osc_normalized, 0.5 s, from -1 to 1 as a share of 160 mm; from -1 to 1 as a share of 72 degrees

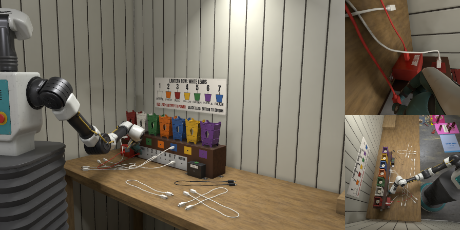R 691 -282 48, 61 -31 -73, 46 89 0, 0, tips 19 38 124, 16 59 126, 7 45 63, -10 43 56, -22 42 51. Base. Camera -1013 -851 530, 97 21 -14, 21 -98 0

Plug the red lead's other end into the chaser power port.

[0.007, -0.007, 0.000, 0.000, 0.000, 0.000, 1.00, -0.008, -0.004, 0.005, 0.007, -0.003, -0.009, 0.000, 0.000, 0.000, 0.000, 0.000, 0.000, 0.000, 0.000, 0.000, 0.000, 0.000, 0.000]
